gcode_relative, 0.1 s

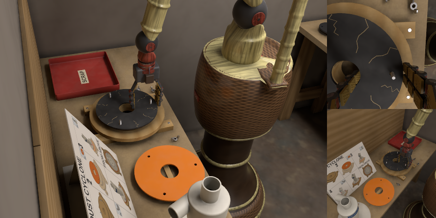R 437 48 77, 1 0 -100, -99 -10 -1, 91. Camera 672 1126 992, -21 -73 -65, -97 24 5

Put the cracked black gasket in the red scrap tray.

G91 G1 X0.4 Y0.1 Z5.4 A0.0 B0.0 C0.0 S81.3
